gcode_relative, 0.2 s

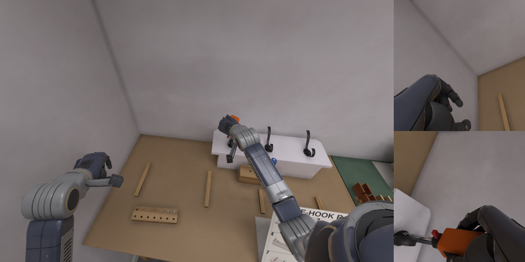R 637 -289 1146, 53 -56 -64, 74 67 4, 36, tips 15 20 124, 20 71 125, 4 71 125, -13 69 122, -28 66 109. L 459 212 1216, 26 0 -97, -97 0 -26, 13, tips 15 -27 124, 15 -67 126, 6 -43 74, -10 -41 66, -22 -39 60. Base. Camera 113 -17 1708, 69 -14 -71, -20 -98 0

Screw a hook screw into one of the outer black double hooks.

T1 G91 G1 X0.2 Y-0.2 Z-0.7 A0.0 B0.0 C0.0 S21.2
